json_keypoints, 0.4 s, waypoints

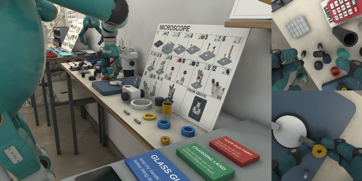R 427 45 48, -2 -1 -100, -49 87 0, 25, tips 0 -21 145, 12 15 145, -12 26 147. L 427 295 172, 0 0 -100, 86 -51 0, 57, tips 0 38 136, 12 -37 137, -12 -37 137. Base. Camera 35 -898 305, 46 83 -31, 87 -49 0
{"right": {"points": [428.4, 45.6, 167.7, 437.6, 25.2, 47.7, 415.7, 64.2, 47.7], "thumb": [0.0, -21.5, 144.9], "index": [11.5, 15.2, 144.7], "middle": [-11.5, 25.6, 146.8]}, "left": {"points": [427.8, 294.5, 292.2, 460.9, 275.2, 172.1, 394.1, 314.4, 172.3], "thumb": [0.0, 37.9, 135.7], "index": [11.5, -36.9, 136.8], "middle": [-11.5, -36.5, 136.7]}, "base": [0.0, 0.0, 0.000]}

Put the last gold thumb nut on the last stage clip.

{"right": {"points": [430.5, 47.7, 168.9, 442.6, 23.1, 48.8, 415.6, 71.0, 48.9], "thumb": [0.0, -26.0, 145.9], "index": [11.5, 26.0, 147.0], "middle": [-11.5, 25.4, 147.1]}, "left": {"points": [428.1, 294.8, 292.0, 461.2, 275.4, 171.9, 394.2, 314.7, 172.1], "thumb": [0.0, 37.8, 135.2], "index": [11.5, -37.2, 136.9], "middle": [-11.5, -36.8, 136.7]}}
